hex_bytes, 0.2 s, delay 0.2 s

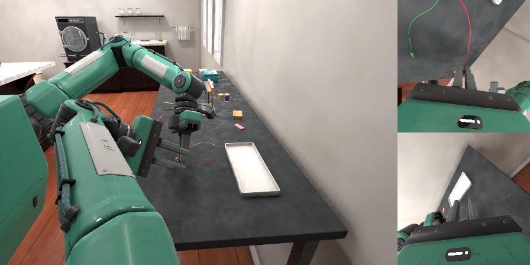R -41 273 377, 79 54 29, -25 71 -66, 22. L -46 336 470, -6 78 -63, 43 -55 -72, 7. Camera 436, 0 48 88, 100 1 0

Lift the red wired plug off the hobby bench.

6AF7457EE8027F97F6CC281286C7756C179D718FFF
